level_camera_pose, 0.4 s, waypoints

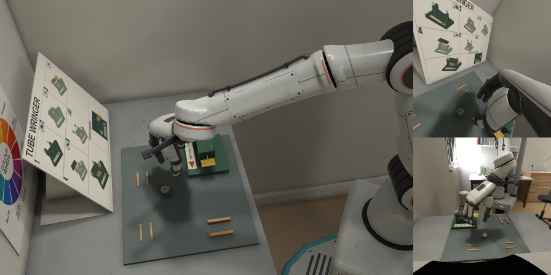R -116 833 716, 2 100 0, -51 0 86, 39, tips 21 36 177, 34 97 178, 9 97 178, -14 57 94, -30 55 84. Base. Camera 934, -1 72 70, 100 2 0
R471708429502600500449500586039t500500500i500500500m500500500r500500500l500500500 B500500500

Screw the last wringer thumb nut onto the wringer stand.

R467715421500600500423500563039
